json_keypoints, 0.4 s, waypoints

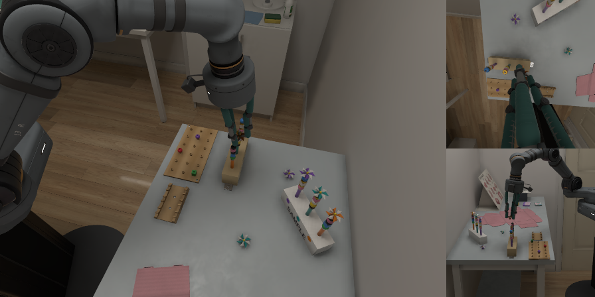R 654 39 184, 17 4 -98, 40 -91 3, 29. Base. Camera 536 -385 647, 12 63 -77, 99 -17 1
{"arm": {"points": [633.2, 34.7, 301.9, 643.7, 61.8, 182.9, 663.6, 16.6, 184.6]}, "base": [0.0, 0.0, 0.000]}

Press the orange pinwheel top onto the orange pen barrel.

{"arm": {"points": [628.4, 31.4, 302.5, 643.5, 44.9, 183.8, 651.6, 26.5, 184.4]}, "base": [-0.1, 0.1, 0.000]}
